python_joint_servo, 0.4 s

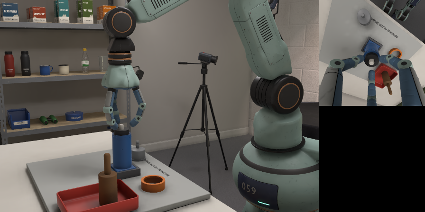R joints 20 13 97 4 62 -103, 435 -153 161, -1 0 -100, 14 99 0, 42, tips 0 -30 146, 25 15 146, -25 14 147. Torso joints 229. Base. Camera 891 564 367, -62 -76 -19, -78 63 0
arm.servo_j([0.343, 0.221, 1.693, 0.064, 1.074, -1.796])
arm.gripper.move(0.042)
arm.move_thumb(0.000, -0.030, 0.146)
arm.move_index(0.025, 0.015, 0.146)
arm.move_middle(-0.025, 0.014, 0.147)
torso.move(0.229)
base.move(0.000, 0.000, 0.000)

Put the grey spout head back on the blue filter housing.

arm.servo_j([0.471, 0.118, 1.777, 0.085, 1.103, -1.931])
arm.gripper.move(0.062)
arm.move_thumb(0.000, -0.039, 0.146)
arm.move_index(0.034, 0.019, 0.146)
arm.move_middle(-0.035, 0.019, 0.147)
